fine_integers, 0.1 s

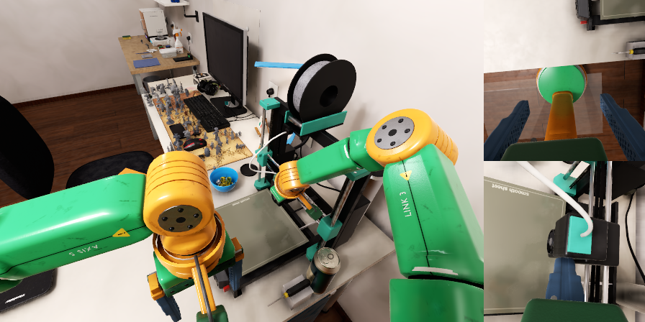R 477 -348 219, 43 -32 -85, 0 -94 35, 0. L 275 -50 357, 0 0 -100, 0 -100 0, 80. Camera 142 -41 726, 67 -34 -65, -45 -89 0
47670,-34826,21932,27210,1099,6151,0,27495,-5031,35678,-31378,3,14,8000

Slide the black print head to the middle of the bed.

46960,-34774,22137,27194,1102,6178,0,27560,-5017,35658,-31394,0,9,8000
